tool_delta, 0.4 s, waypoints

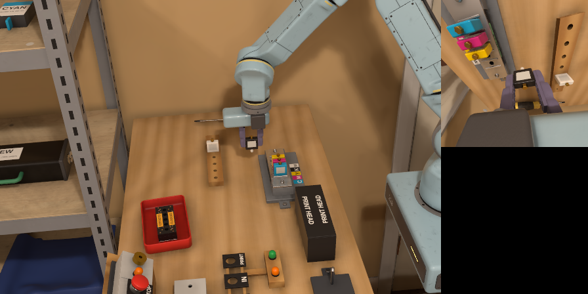R 35 810 1183, 0 100 1, -100 0 -5, 28. Base. Camera 1755, -4 57 82, 100 7 0

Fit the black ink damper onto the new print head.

R527443504500500500472 B500500500
